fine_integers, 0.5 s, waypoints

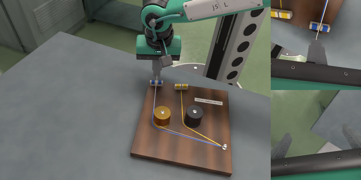R 596 40 1093, 0 0 -100, 0 100 0, 110. L 447 367 889, -5 -13 -99, 93 -36 0, 0. Camera 639 824 1340, -18 -66 -73, -96 29 -2
59606,3995,109340,2,-31394,30,11000,44661,36717,88880,25266,17268,-1767,0

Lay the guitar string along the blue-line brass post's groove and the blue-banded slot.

59594,3942,109353,-1,-31405,10,11000,44606,36730,87932,25260,17275,-1766,0
